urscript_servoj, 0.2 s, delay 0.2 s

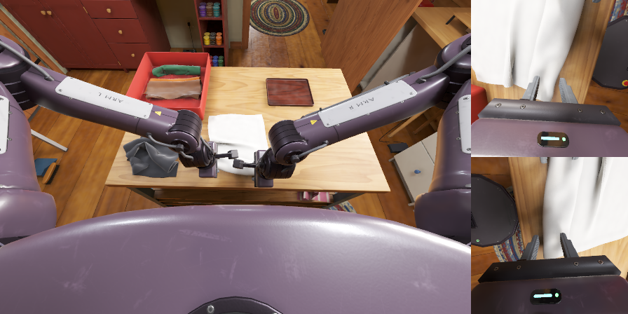R joints 98 29 -125 131 -54 -32 91, 335 -72 35, 31 14 -94, 95 -1 31, 43. L joints 98 30 -124 126 -53 -28 86, 366 72 35, 30 -14 -94, -95 0 -31, 40. Torso joints 710. Base. Head 0 63. Camera 98 0 604, 46 0 -89, 0 -100 0
servoj([1.7085, 0.5135, -2.1758, 2.2784, -0.9372, -0.5536, 1.5965]) # right
rq_move(155) # right
servoj([1.7098, 0.5268, -2.1577, 2.1917, -0.9220, -0.4853, 1.5053]) # left
rq_move(162) # left
set_torso([0.710])
set_base([0.000, 0.000, 0.0000])
set_head([-0.0006, 1.0995])

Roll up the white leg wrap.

servoj([1.6774, 0.5102, -2.1935, 2.2448, -0.9027, -0.5741, 1.5565]) # right
servoj([1.6792, 0.5216, -2.1730, 2.1607, -0.8913, -0.5050, 1.4717]) # left
set_base([0.000, 0.000, -0.0002])
set_head([0.0004, 1.0993])
